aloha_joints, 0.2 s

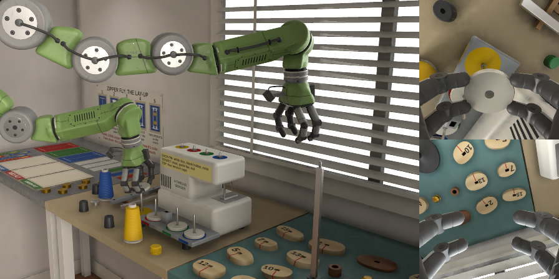R joints 32 62 20 21 142 121 38, 643 -528 332, 10 0 -99, 34 94 4, 54, tips 18 -35 135, 18 35 134, -18 35 135, -18 -35 135. L joints -36 0 35 67 136 114 27, 481 -60 114, 19 0 -98, 85 49 17, 42, tips 19 29 131, 18 -28 130, -18 -29 130, -18 29 131. Torso joints 831. Base. Camera -379 -1277 606, 67 71 -22, 73 -69 1
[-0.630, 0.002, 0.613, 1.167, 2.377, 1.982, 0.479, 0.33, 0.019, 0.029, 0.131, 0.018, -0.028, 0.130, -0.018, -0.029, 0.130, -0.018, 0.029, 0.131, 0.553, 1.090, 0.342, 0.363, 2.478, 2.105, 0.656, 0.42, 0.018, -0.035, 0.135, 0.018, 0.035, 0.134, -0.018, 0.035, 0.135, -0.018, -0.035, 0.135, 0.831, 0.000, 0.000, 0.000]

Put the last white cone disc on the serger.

[-0.629, -0.001, 0.611, 1.171, 2.380, 1.975, 0.481, 0.21, 0.019, 0.026, 0.129, 0.018, -0.023, 0.127, -0.018, -0.022, 0.128, -0.018, 0.022, 0.128, 0.554, 1.091, 0.341, 0.362, 2.479, 2.105, 0.656, 0.43, 0.018, -0.035, 0.135, 0.018, 0.035, 0.135, -0.018, 0.036, 0.135, -0.018, -0.034, 0.135, 0.831, 0.000, 0.000, 0.000]
